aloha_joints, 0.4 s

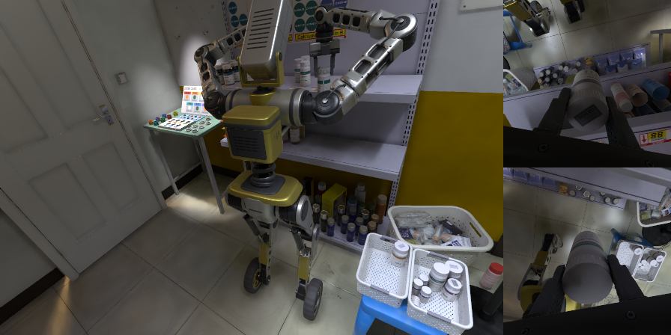R joints 136 38 -96 104 130 -103 49, 339 -136 1203, 0 1 -100, 34 -94 0, 51. L joints 129 38 -88 103 -53 107 -140, 343 135 1203, 0 0 -100, 53 85 0, 43. Torso joints 407. Base. Camera -707 -399 1448, 70 47 -53, 47 -87 -15
[2.249, 0.660, -1.530, 1.804, -0.924, 1.865, -2.444, 0.39, 2.365, 0.665, -1.667, 1.817, 2.277, -1.789, 0.854, 0.47, 0.407, 0.000, 0.000, 0.000]

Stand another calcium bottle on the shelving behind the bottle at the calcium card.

[2.252, 0.661, -1.528, 1.808, -0.921, 1.866, -2.440, 0.29, 2.369, 0.668, -1.665, 1.822, 2.280, -1.790, 0.857, 0.38, 0.407, 0.092, 0.008, 0.172]
